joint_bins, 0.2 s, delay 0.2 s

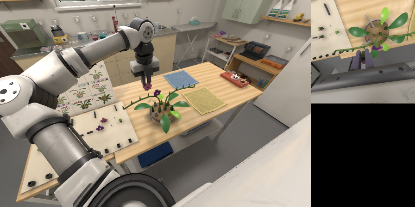R joints -31 110 73 104 67 100 -77, 652 -194 279, 0 -1 -100, -1 -100 1, 12. Torso joints 662. Base. Camera 242 -37 605, 62 -31 -72, -45 -89 0

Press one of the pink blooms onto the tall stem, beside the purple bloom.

128 128 128 128 128 128 128 0 128 128 128 128
